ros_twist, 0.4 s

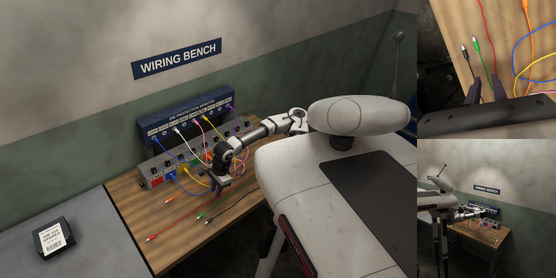R 467 233 959, -6 16 -99, 95 32 -1, 24. Base. Camera -212 439 1872, 73 -19 -65, -26 -97 -1

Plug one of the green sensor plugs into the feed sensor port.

twist: {linear: {x: -0.074, y: 0.111, z: -0.079}, angular: {x: -0.01, y: -0.01, z: 0.22}}
gripper: {position: 0.024}
cmd_vel: {linear: {x: 0.000, y: 0.000}, angular: {z: 0.000}}
